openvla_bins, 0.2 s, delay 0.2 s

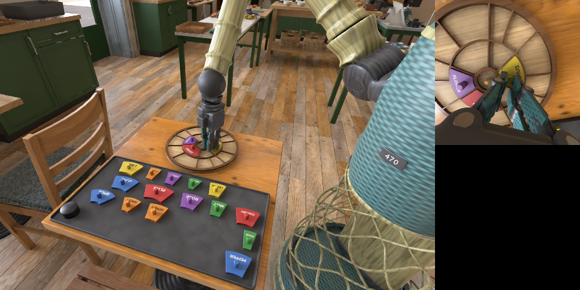R -25 -5 840, -3 79 61, 68 46 -57, 12. Base. Camera 1299, 3 -79 -61

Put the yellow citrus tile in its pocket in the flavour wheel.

128 128 128 128 128 128 62 128 128 128
